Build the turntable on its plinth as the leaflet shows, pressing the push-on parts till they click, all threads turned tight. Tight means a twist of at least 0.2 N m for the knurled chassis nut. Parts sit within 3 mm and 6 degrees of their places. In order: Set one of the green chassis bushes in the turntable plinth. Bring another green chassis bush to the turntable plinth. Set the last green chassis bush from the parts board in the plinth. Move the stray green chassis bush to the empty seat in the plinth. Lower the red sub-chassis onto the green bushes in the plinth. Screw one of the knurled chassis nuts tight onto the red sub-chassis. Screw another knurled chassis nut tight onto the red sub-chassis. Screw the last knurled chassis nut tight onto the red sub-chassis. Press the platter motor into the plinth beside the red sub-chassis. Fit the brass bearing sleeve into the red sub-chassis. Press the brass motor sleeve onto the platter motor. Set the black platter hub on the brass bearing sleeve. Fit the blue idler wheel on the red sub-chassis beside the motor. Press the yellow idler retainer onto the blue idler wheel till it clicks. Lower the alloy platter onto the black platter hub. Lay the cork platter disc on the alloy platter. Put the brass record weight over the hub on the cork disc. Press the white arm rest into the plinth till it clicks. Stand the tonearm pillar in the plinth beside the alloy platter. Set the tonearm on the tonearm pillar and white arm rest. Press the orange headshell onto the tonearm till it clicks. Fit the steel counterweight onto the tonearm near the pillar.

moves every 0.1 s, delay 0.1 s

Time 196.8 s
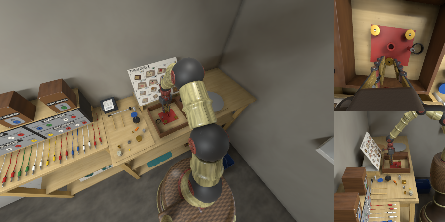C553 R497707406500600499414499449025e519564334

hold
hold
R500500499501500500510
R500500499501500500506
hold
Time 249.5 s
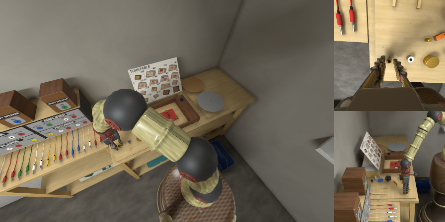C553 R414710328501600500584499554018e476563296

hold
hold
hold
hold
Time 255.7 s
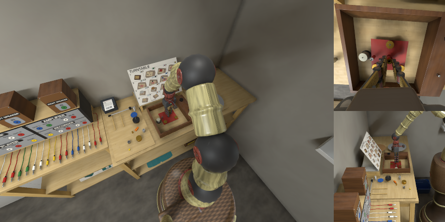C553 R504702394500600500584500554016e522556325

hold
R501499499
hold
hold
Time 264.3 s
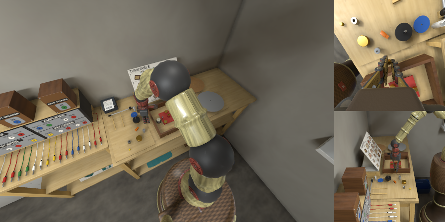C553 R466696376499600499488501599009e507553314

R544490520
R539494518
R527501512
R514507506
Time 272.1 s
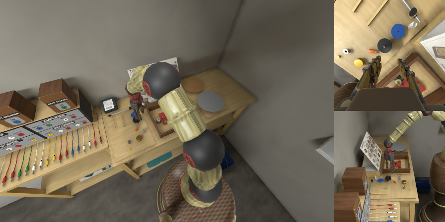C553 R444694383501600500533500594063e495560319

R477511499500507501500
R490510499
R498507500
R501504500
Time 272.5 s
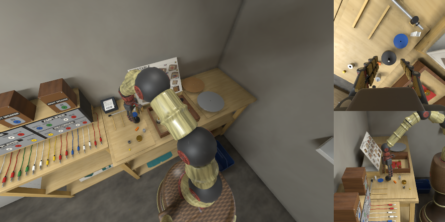C553 R437699383500600500539500592072e491564321

R502502499
R501501499
hold
hold
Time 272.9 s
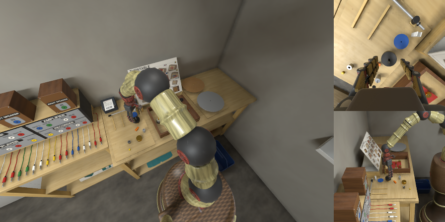C553 R437700383500600500539500592072e490565321

hold
R501508499
R501517498501500500500
R500518498
R500511500
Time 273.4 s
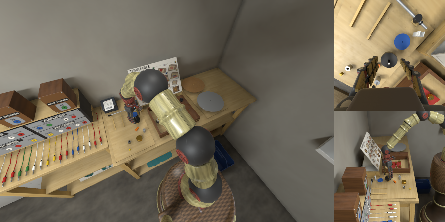C553 R437705383500600500539500592072e489568323

R502506500
R502502499
hold
R501498499
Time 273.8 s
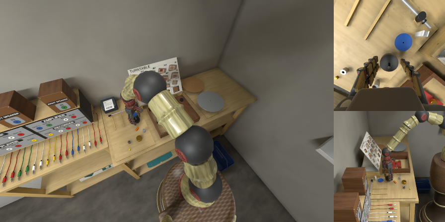C553 R437708383500600500539500592072e488569323

hold
hold
R501498500500500500476
hold
hold
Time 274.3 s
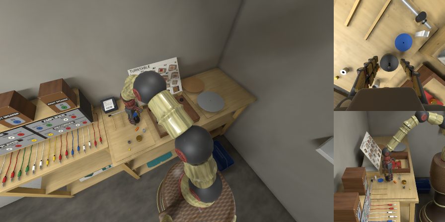C553 R437708383500600500539500592072e488569323

hold
hold
hold
hold
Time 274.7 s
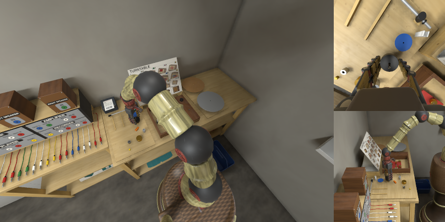C553 R437708383500600500539500592057e488569323

hold
hold
hold
hold
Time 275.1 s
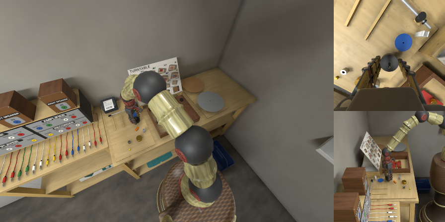C553 R437708383500600500539500592056e488569323

R502499499500500500490
hold
hold
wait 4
R501488499
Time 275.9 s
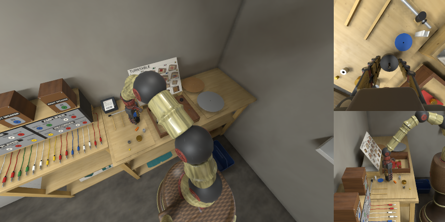C553 R437708383500600500539500592056e488569323

R503477500
R511466502
R522463502
R535468505
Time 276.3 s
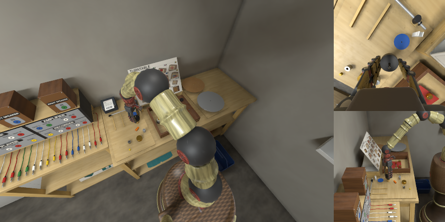C553 R440698383500600501539499592056e494561319

R545479507
R549488507
R549490507
R550491507
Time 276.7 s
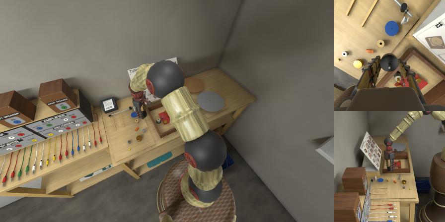C553 R458691387499600500539500592056e505555318

R551491507
R551492507500500500500
R551492507
R551493508
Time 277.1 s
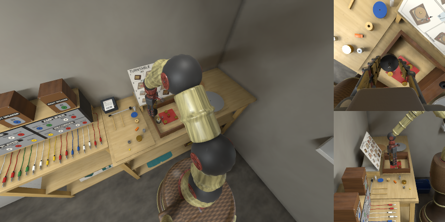C553 R479688390499600500539500592056e516551317

R549495508
R544498506
R537502505
R523506503
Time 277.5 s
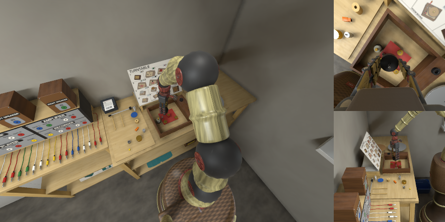C553 R499687393499600500539500592056e523549317

R510509501
R503508500
R500504499
R500501499
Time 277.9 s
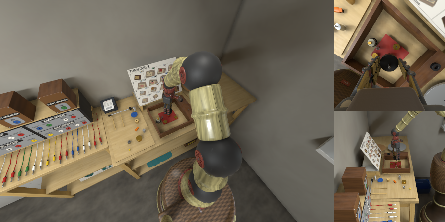C553 R503691394500600500539500592056e524551319

hold
R501499499
hold
hold
hold
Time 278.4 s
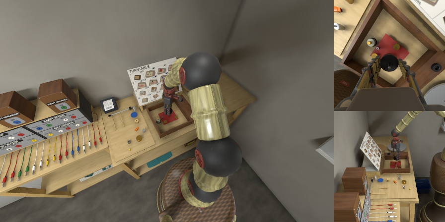C553 R503691394500600500539500592056e524551319

hold
hold
R500498498
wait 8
R501503500
R501507500
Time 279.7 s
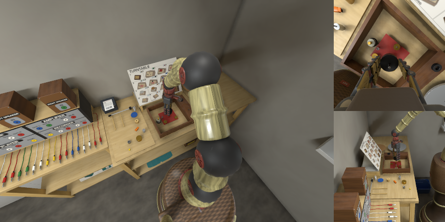C553 R503691394500600500539500592056e524551320

R500508500
R500505500
R501503499
R501502499
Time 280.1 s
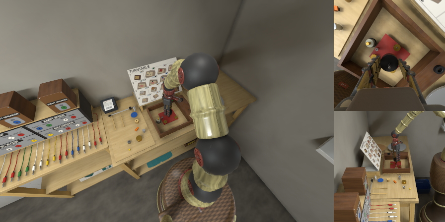C553 R503695394500600500539500592056e523553321

R501501499
hold
hold
hold
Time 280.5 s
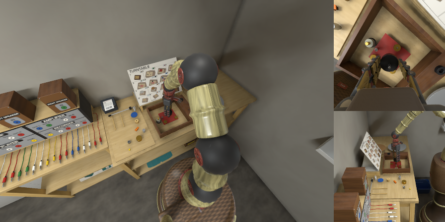C553 R503696394500600500539500592056e523553322

R500504499
R500510499
R501511499
R501508499
